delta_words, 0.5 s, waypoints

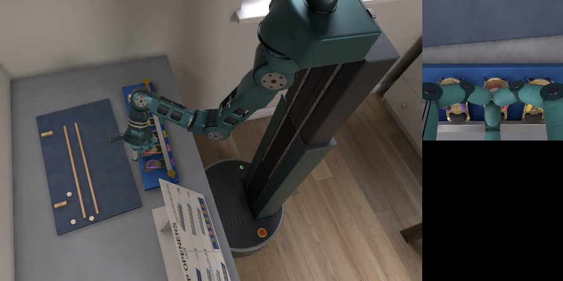R -165 1076 552, 0 100 1, 22 -1 97, 4, tips 0 -11 135, 9 5 134, -8 5 134. Base. Camera 1135, 7 87 49, 100 -9 0

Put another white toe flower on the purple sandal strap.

R left 102 up 31 near 172 cw 13 open 22t500490501i510506503m490506503 B500500500
